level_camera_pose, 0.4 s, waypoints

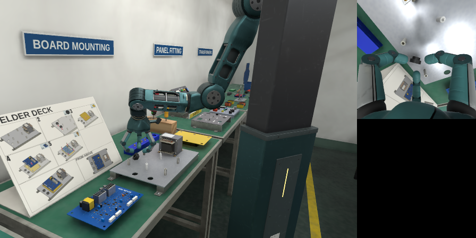R -140 408 931, 0 100 0, 10 0 -99, 40, tips 0 -28 136, 24 14 136, -25 14 136. Base. Camera 1270, 2 27 96, 100 -6 0
R465602483500600500510500401040t500500500i500500500m500500500 B500500500

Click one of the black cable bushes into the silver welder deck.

R468606486500600500510500400039 B500500501
